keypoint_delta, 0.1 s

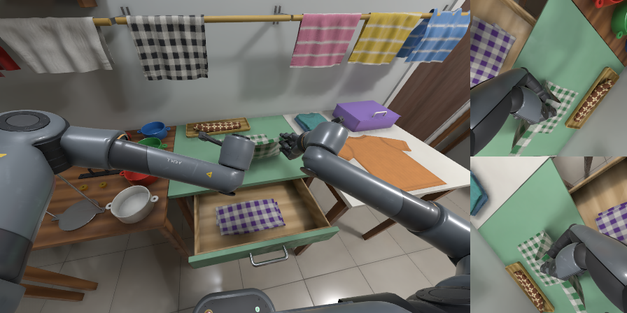R 183 377 480, -43 17 89, 25 97 -6, 0, tips 17 39 124, 24 50 125, 6 45 123, -14 43 56. L -23 380 442, 6 17 98, 22 -96 16, 0, tips 16 -39 124, 24 -50 125, 6 -46 124, -14 -43 56. Base. Head -6 45. Camera 1320, 0 70 71, 100 0 0

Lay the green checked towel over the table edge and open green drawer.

R502518485501507500501507499t504528487i499484493m500489494r500499501 L503520484500504500501504499t503472488i499514494m500512493r500500501
